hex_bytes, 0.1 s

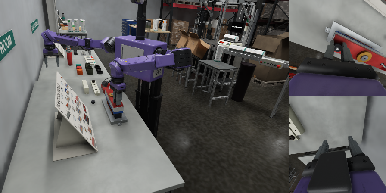R -656 457 1357, 0 100 0, -93 0 -37, 66. L -118 510 956, 0 100 0, -60 0 80, 25. Base. Camera 635, 3 44 90, 100 -8 0

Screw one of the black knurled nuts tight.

8008008008008008004B08047FC8007FF800971FF1800800800
